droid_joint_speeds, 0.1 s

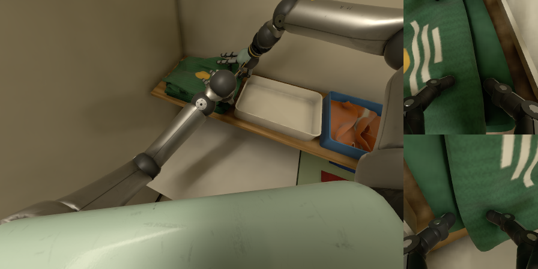R joints 106 41 -112 81 -54 7 78, 723 -247 1215, 41 21 -89, 48 77 41, 39, tips 0 -29 145, 23 100 131, 0 28 147, -23 102 130. L joints 36 -8 -49 100 -2 -94 89, 586 -156 1212, 63 -22 -75, -69 -60 -41, 36, tips 0 26 144, 23 -103 129, 0 -28 146, -23 -100 131. Torso joints 942. Base. Head -6 59. Camera 121 -10 1653, 51 -6 -86, -11 -99 0

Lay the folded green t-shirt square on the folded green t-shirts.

[0.00, -0.01, 0.00, -0.01, 0.00, 0.01, 0.00, 0.69, 0.000, 0.000, 0.000, 0.000, 0.000, 0.000, 0.000, 0.000, 0.000, 0.000, 0.000, 0.000, 0.00, 0.00, 0.01, -0.01, 0.00, 0.00, -0.01, 0.67, 0.000, 0.018, -0.003, 0.000, 0.000, 0.000, 0.000, 0.000, 0.000, 0.000, 0.000, 0.000, -0.001, 0.000, 0.000, 0.00, 0.00, 0.00]
